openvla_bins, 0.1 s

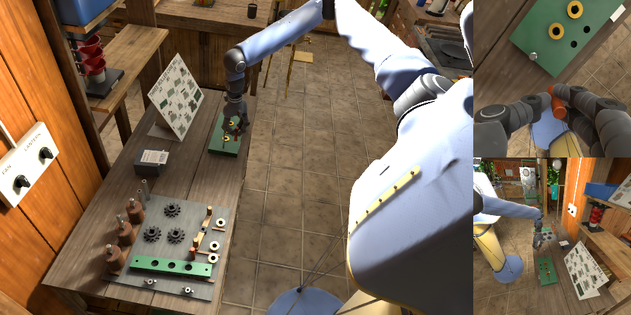R -6 -119 1392, 0 67 75, 88 -35 31, 0, tips 0 -12 176, 15 10 178, -15 12 178. Base. Camera 1116, 7 -68 -73

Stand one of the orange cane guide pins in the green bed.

130 114 140 130 128 128 0 128 128 128 128 128 128 128 128 128 128 128 128
